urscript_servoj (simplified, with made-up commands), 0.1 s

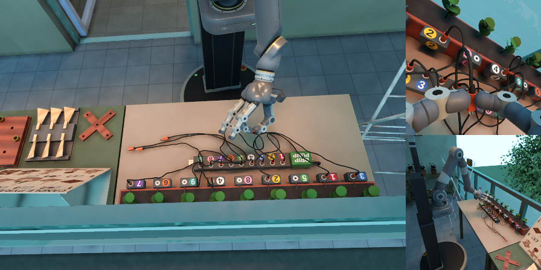R joints 2 24 15 139 62 -48 40, 600 -10 192, 72 -30 -63, 7 -87 49, 3, tips 0 -16 158, 30 98 175, 0 11 160, -30 98 175. Torso joints 742. Base. Camera 961 -172 1009, -42 0 -91, 13 99 -7
servoj([0.0337, 0.4199, 0.2603, 2.4186, 1.0855, -0.8443, 0.7042])
rq_move(250)
set_thumb([0.000, -0.016, 0.158])
set_index([0.030, 0.098, 0.175])
set_middle([0.000, 0.011, 0.160])
set_ring([-0.030, 0.098, 0.175])
set_torso([0.742])
set_base([0.000, 0.000, 0.0000])

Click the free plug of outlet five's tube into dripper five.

servoj([-0.0945, 0.4882, 0.2950, 2.4012, 1.2358, -1.0714, 0.9273])
rq_move(255)
set_thumb([0.000, 0.000, 0.148])
set_index([0.030, 0.096, 0.175])
set_middle([0.000, -0.016, 0.141])
set_ring([-0.030, 0.096, 0.175])
set_base([0.000, 0.000, 0.0002])
